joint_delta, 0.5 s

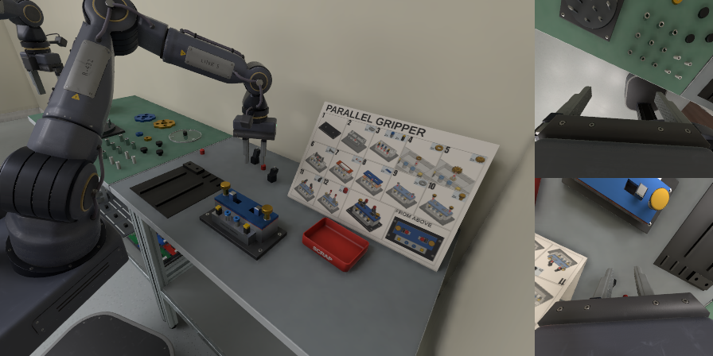R joints -26 55 -85 88 44 70 109, 466 -402 122, -1 0 -100, -24 97 1, 35. L joints -1 12 -3 94 -20 74 3, 434 297 230, 0 0 -100, 0 -100 0, 110. Torso joints 527. Base. Camera -172 -666 494, 80 28 -53, 35 -94 4

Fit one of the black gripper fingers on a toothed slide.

R662538665274453513199500 L500500500501500499500500 B500500500
